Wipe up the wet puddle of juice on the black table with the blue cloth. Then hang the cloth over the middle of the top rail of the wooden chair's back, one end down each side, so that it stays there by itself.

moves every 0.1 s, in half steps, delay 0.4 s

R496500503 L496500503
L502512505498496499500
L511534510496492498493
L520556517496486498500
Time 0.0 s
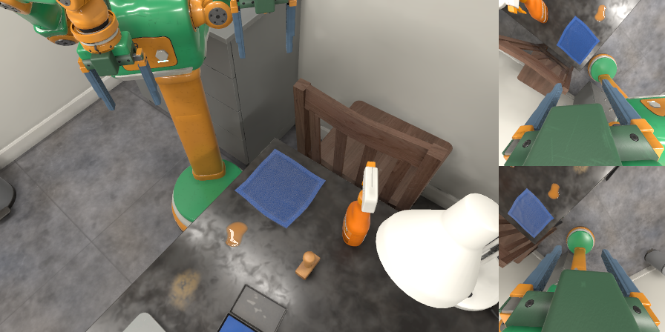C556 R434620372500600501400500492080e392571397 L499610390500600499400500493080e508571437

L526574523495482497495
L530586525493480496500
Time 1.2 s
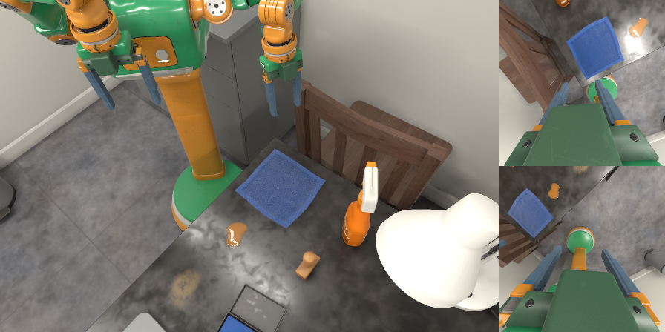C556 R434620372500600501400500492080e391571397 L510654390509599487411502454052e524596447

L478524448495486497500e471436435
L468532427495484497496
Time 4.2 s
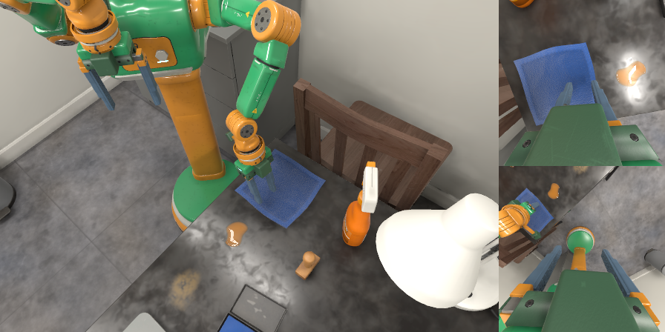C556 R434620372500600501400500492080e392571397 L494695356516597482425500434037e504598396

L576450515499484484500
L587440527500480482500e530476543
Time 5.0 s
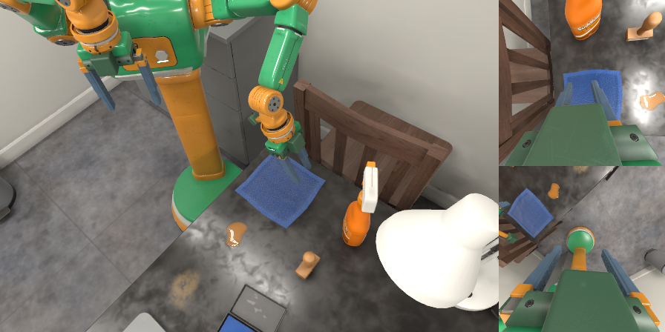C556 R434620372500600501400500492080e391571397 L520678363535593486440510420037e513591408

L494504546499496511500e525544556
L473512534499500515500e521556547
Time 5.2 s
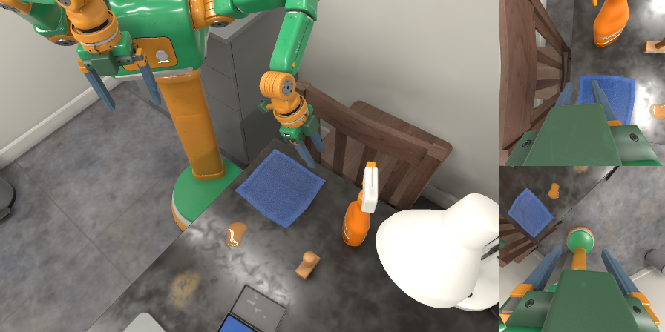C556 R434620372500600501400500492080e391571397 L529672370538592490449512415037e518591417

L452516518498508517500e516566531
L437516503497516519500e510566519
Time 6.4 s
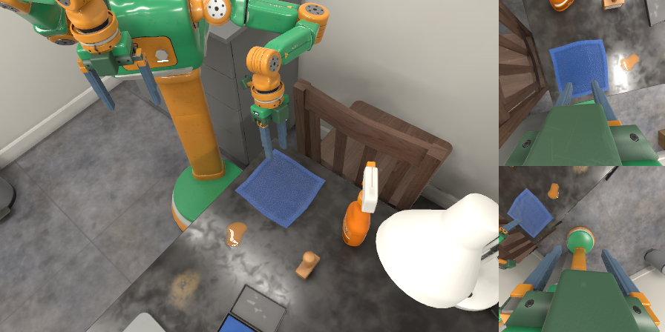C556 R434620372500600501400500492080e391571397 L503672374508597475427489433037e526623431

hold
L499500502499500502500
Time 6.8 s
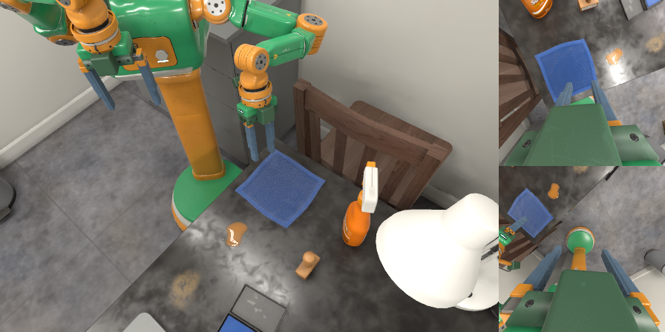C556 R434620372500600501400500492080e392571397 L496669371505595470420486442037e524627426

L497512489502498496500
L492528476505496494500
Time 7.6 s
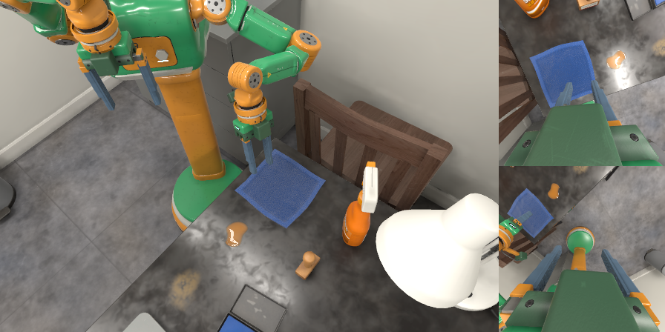C556 R434620371500600501400500492080e392571397 L495677365510596475422492438037e520633419

L498544487
L499530493498500499500
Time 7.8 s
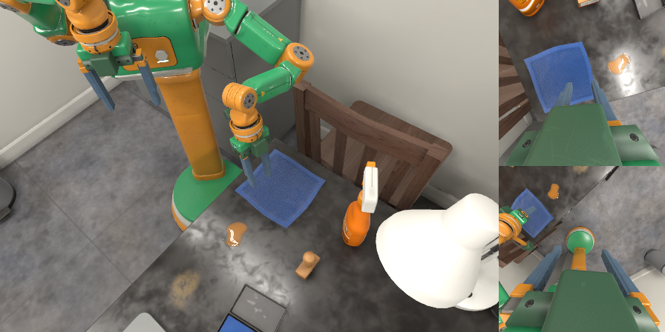C556 R434620371500600501400500492080e392571397 L494684361513597480423497436037e515637414

L499516497
hold
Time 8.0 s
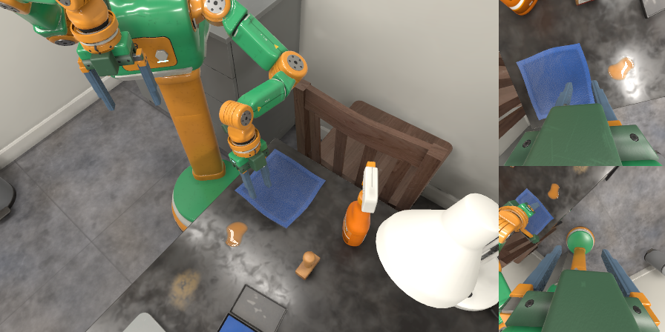C556 R434620371500600501400500492080e392571397 L493690357516597482424500435037e511639410

hold
hold
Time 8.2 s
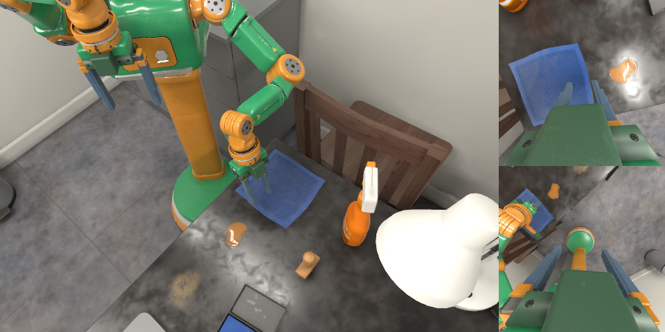C556 R434620372500600501400500492080e392571397 L494696356516597482424500435037e509642410

L501500503
L505504503500496500500
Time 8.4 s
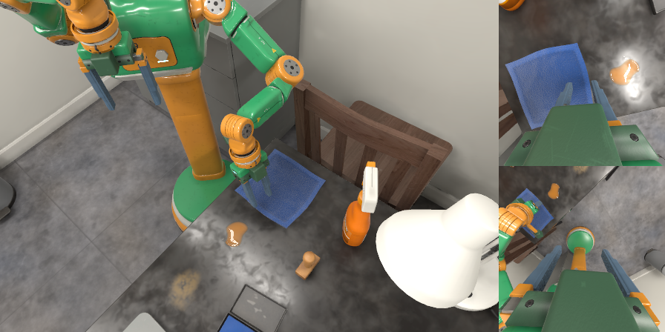C556 R434620372500600501400500492080e392571397 L494696356516597482424500435037e509642410

L507506504
L506504505500496500500
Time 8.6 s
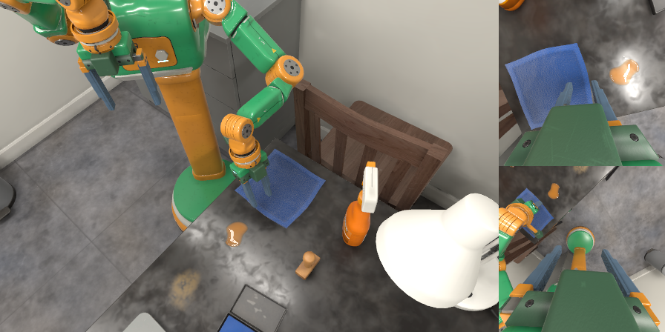C556 R434620372500600501400500492080e392571397 L494696356516597482424500435037e509642410

L506504505499496502500
L507506504499496502500
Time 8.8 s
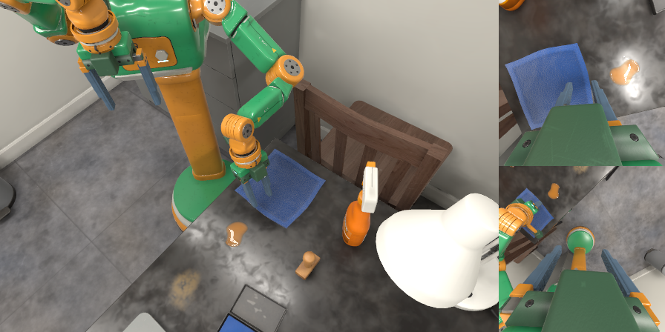C556 R434620372500600501400500492080e392571397 L494696356516597482424500435037e509642410

L507506504500496500500
L504508505
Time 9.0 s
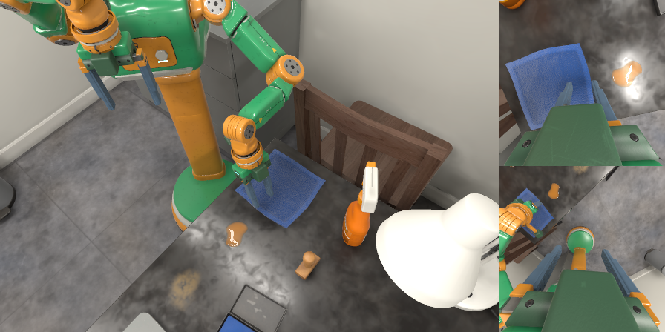C556 R434620372500600501400500492080e392571397 L495697356516597482425500433037e509642411

L501510503500498500500
L497510501
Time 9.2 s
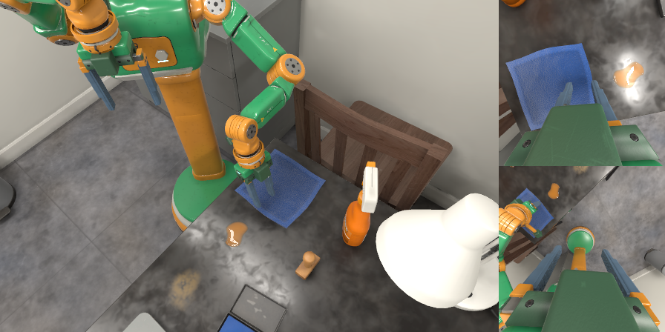C556 R434620372500600501400500492080e392571397 L496698356516597482427499432037e510642411

L496510503
L498510504
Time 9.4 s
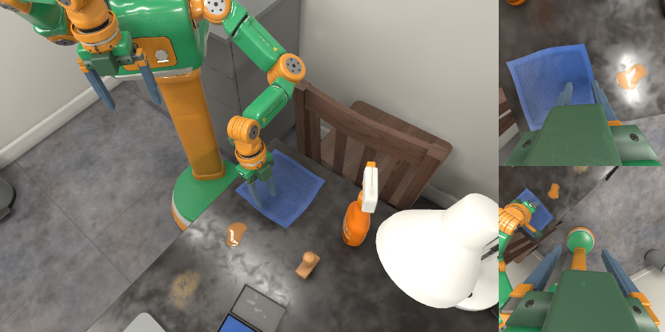C556 R434620372500600501400500492080e392571397 L497699357516597482428500431037e510642412

L499510502
L497510501
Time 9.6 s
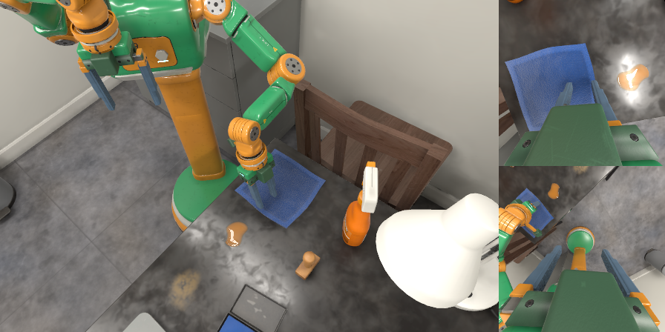C556 R434620372500600501400500492080e392571397 L497700357516597483428500431037e510643412

L497510501
L499510502
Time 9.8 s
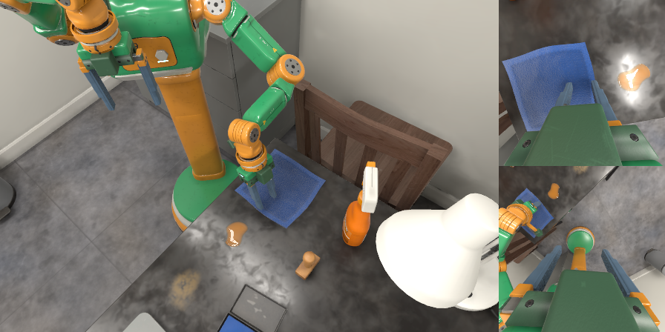C556 R434620372500600501400500492080e392571397 L497701357516597483428500431037e510643412

L499510502500500500497
L499498502500500500496
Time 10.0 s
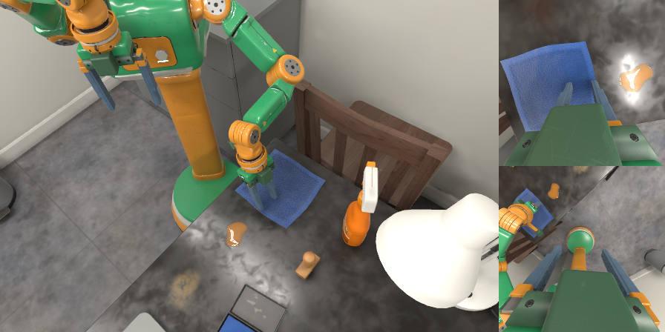C556 R434620372500600501400500492080e392571397 L497702357516597483428500431037e510643412

hold
hold
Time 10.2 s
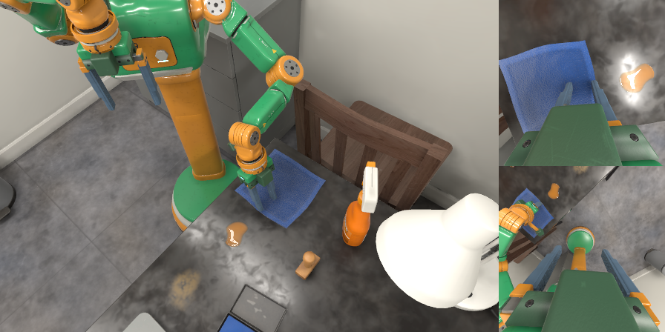C556 R434620372500600501400500492080e392571397 L497704357516597483428500431037e509644413

L497500501
hold
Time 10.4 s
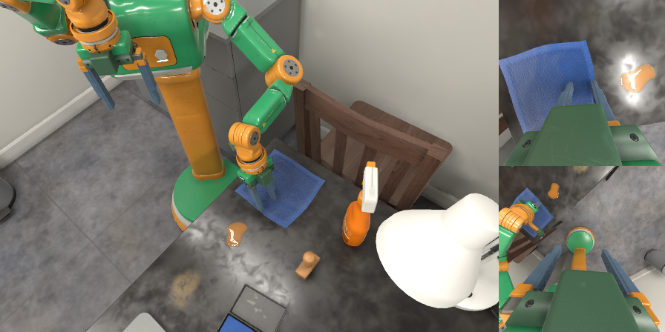C556 R434620372500600501400500492080e392571397 L497703357516597483428500431033e509644412

hold
L499502502500500500503
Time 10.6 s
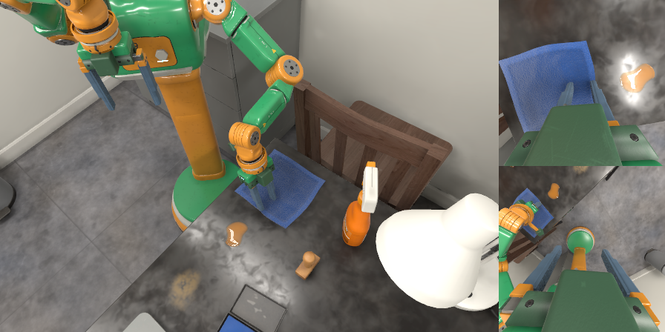C556 R434620371500600501400500492080e392571397 L497704357516597483428500431033e509644412

L499504502500500500490
L497502501498500499490
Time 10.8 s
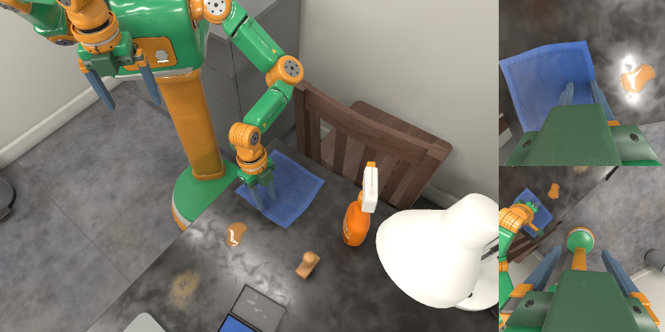C556 R434620372500600501400500492080e392571397 L497704357516597483428500431033e509644412

L497502501498500499495
L499502502500500500500
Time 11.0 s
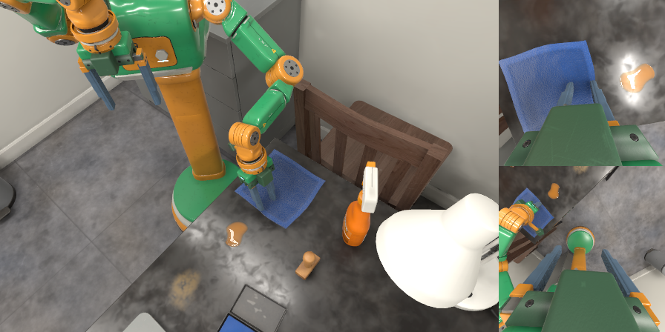C556 R434620372500600501400500492080e392571397 L497704357516597483428500431034e509644412

hold
hold
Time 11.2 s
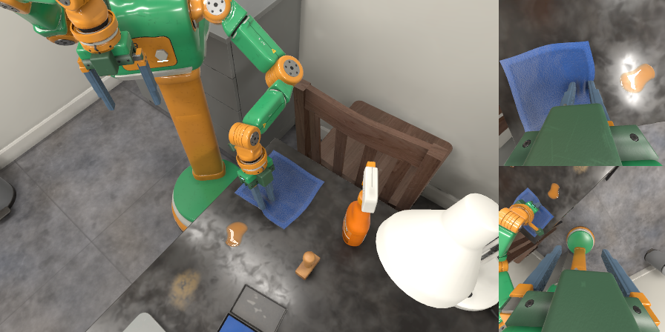C556 R434620372500600501400500492080e392571397 L497704357516597482428500431023e509644412

L499502502500500500490
L499502502500500500490
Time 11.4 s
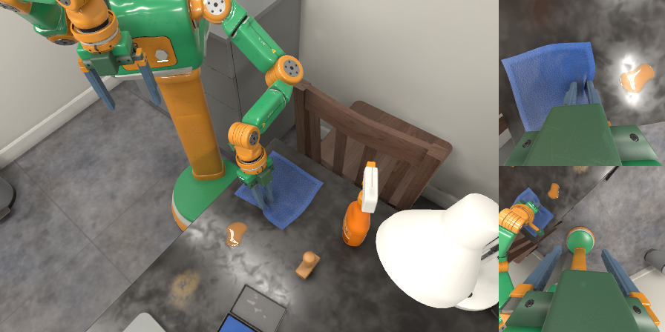C556 R434620372500600501400500492080e392571397 L497704357517597482428500431019e509644413

L499502502500500500495
L499502502500500500495
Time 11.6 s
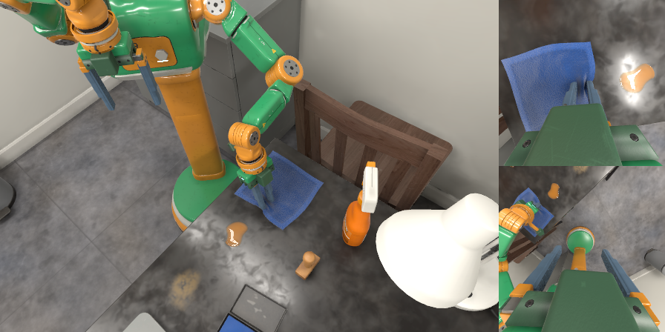C556 R434620372500600501400500492080e392571397 L497704357517597482428500431019e509644413

hold
hold
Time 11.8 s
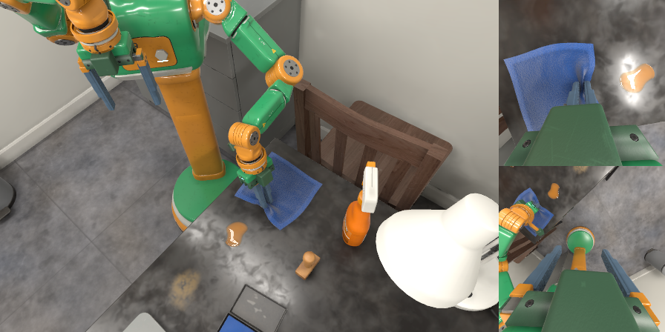C556 R434620372500600501400500492080e392571397 L497704357517597482428500431009e509644413

hold
L491502495495500504500
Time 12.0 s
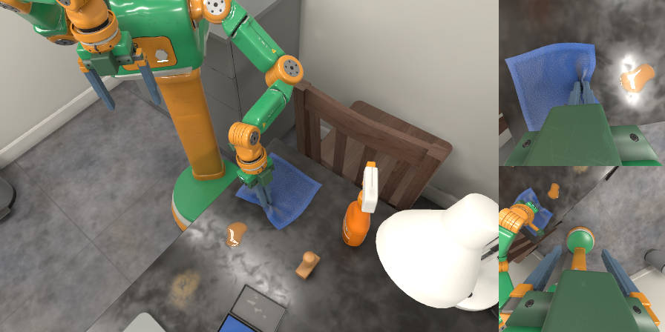C556 R434620372500600501400500492080e392571397 L497704357516597482428499431005e509644413

L476502485490502511500
L463502476485502517490
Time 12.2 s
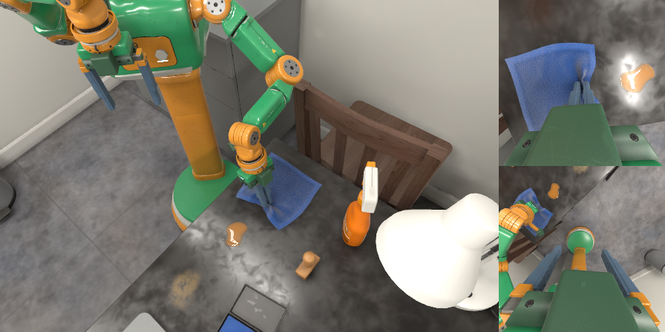C556 R434620372500600501400500492080e392571397 L497704357516597482428499431005e509644413

L456500472483502520500
L452498471483504520500
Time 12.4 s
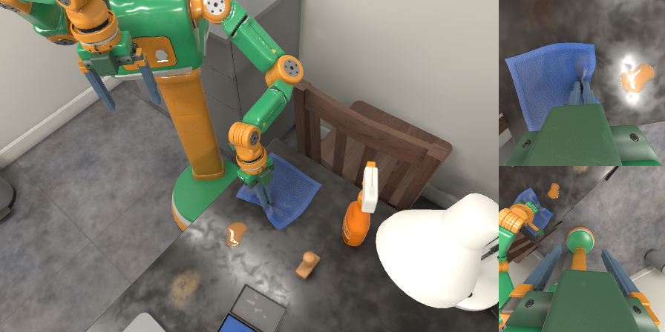C556 R434620372500600501400500492080e392571397 L497704357516597482428499431005e509644413

L450496467483504520500
L448494466481504519500
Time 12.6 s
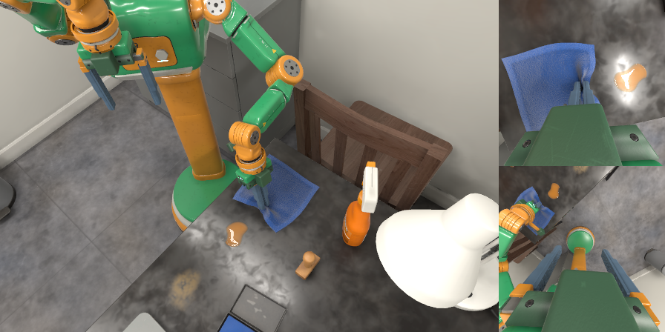C556 R434620372500600501400500492080e392571397 L494704354511597477428492431005e509644413

L448490466481502519500
L461488466485502515500
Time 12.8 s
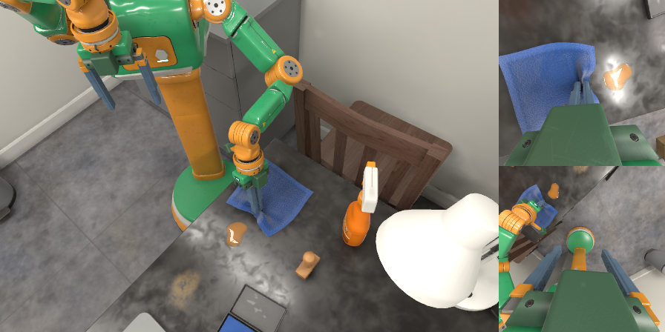C556 R434620372500600501400500492080e392571397 L490703351505596471428483432004e509645414

L486490466
L499492468
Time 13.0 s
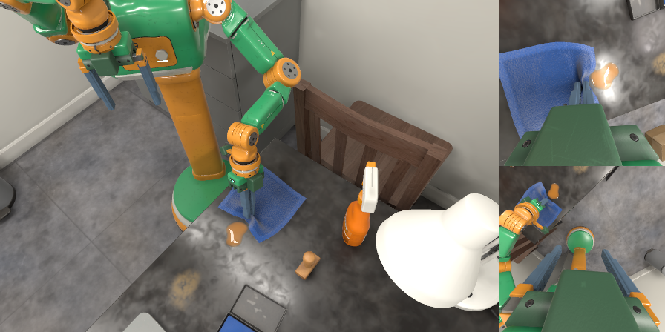C556 R434620372500600501400500492080e392571397 L484703347497594465429474435004e508646414

L496496473
L484500483
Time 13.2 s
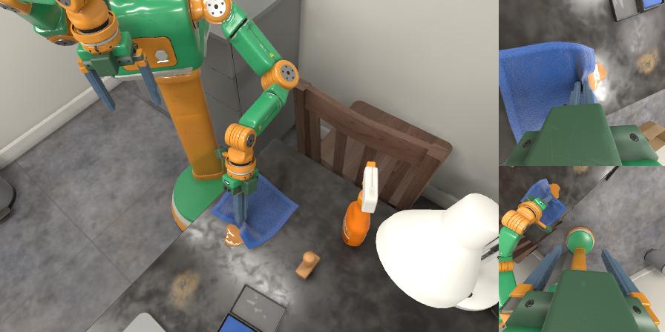C556 R434620371500600501400500492080e392571397 L479702344491591460431465437004e507648413

L471502491
L462502500
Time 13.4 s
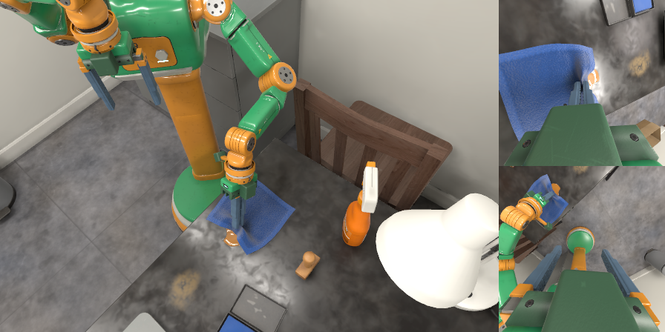C556 R434620372500600501400500492080e392571397 L479701340489590458431463438004e505648412

L456502506
L458502507
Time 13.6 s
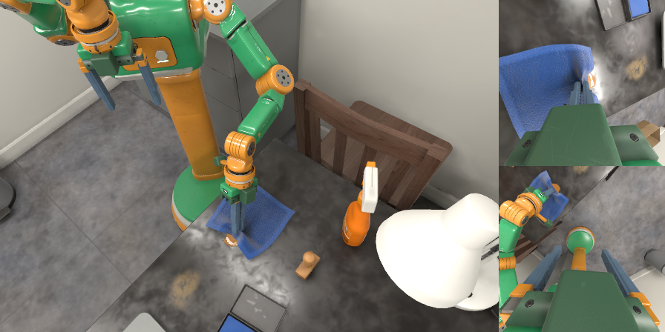C556 R434620371500600501400500492080e392571397 L478702337489590459431463438004e503647409

L468502506
L481502497
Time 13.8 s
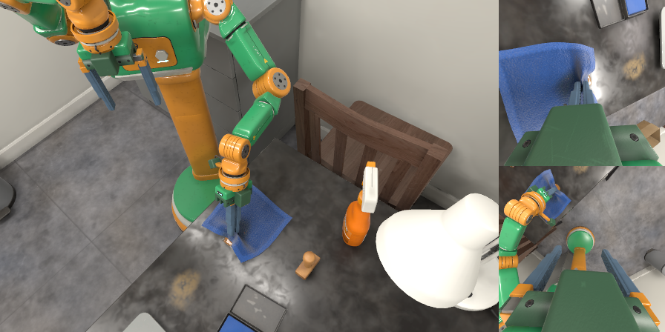C556 R434620372500600501400500492080e392571397 L473702336490590458431463438004e500648407

L493502487
L505502478
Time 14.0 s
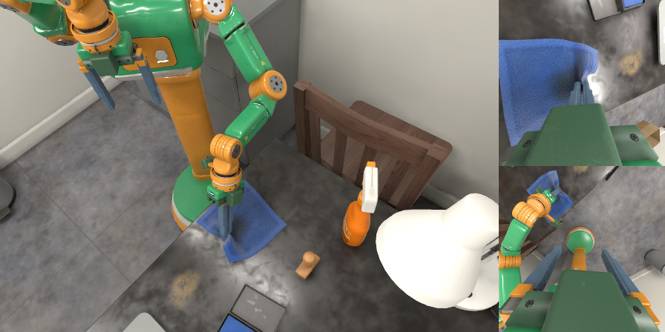C556 R434620372500600501400500492080e392571397 L470702337490590458431463438004e499649407

L514502469497500501500
L518502466
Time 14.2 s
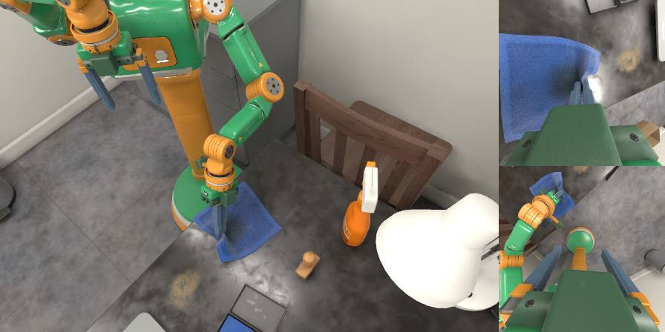C556 R434620372500600501400500492080e392571397 L467703337490590458431463438004e497650406

L514500469
L508498477
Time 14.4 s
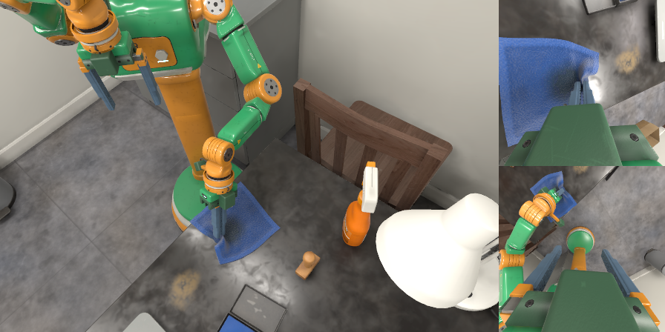C556 R434620372500600501400500492080e392571397 L467703334489590459431463438004e495649404

L497496489
L484496501
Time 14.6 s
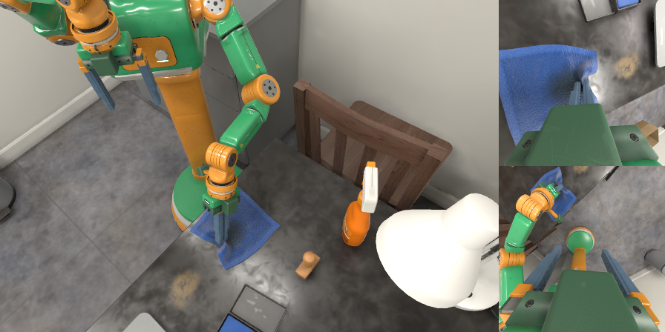C556 R434620372500600501400500492080e392571397 L469704330489590458431463438004e494648402

L471500508
L465502515
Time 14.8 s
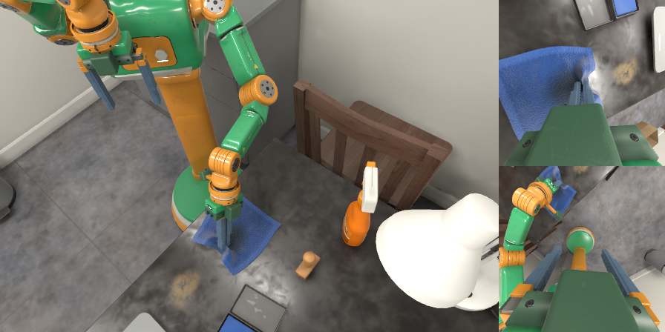C556 R434620372500600501400500492080e392571397 L470704328489590458431463438004e493647401

L465502520
L472502515
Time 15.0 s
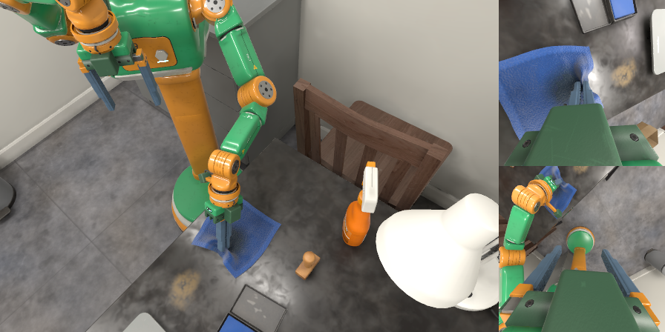C556 R434620371500600501400500492080e392571397 L469703327489590458431463438004e492647400

L483502507
L493504496
